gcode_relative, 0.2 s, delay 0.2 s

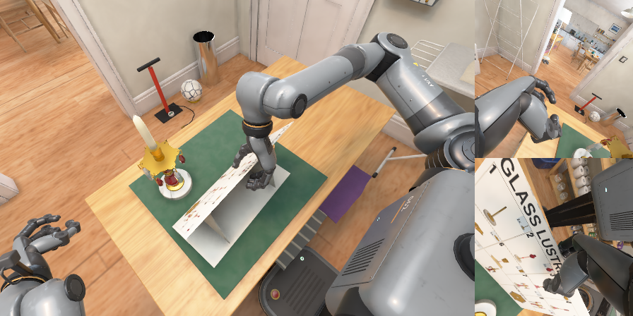R 435 35 249, 33 48 -81, -87 -18 -46, 40, tips 16 19 123, 26 74 125, 6 75 124, -15 74 121. L 640 416 265, 43 -75 -50, -81 -57 15, 11, tips 17 -27 107, 26 -65 109, 6 -44 75, -13 -40 67. Camera 240 243 762, 39 -37 -84, -72 -70 -3

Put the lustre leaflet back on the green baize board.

T1 G91 G1 X-6.5 Y0.0 Z12.4 A0.0 B0.0 C0.0 S39.5
T2 G91 G1 X0.0 Y0.0 Z0.0 A0.0 B0.0 C0.0 S11.1
